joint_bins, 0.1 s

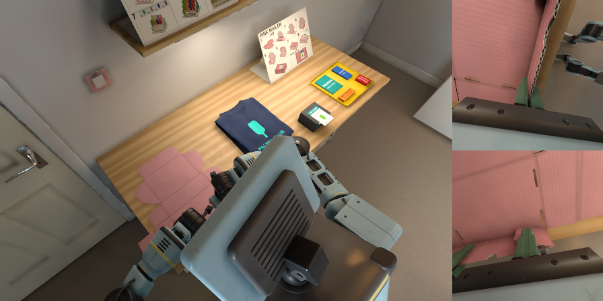R joints 107 25 -87 106 79 -92 81, 459 -68 64, 2 0 -100, 0 -100 0, 0. L joints 102 30 -87 112 75 -91 -8, 432 92 33, 0 1 -100, -100 -1 0, 3. Torso joints 393. Base. Camera 162 177 1090, 41 -36 -84, -66 -75 0

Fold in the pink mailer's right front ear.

128 128 128 130 128 127 130 0 128 128 128 128 128 128 128 0 128 128 128 128
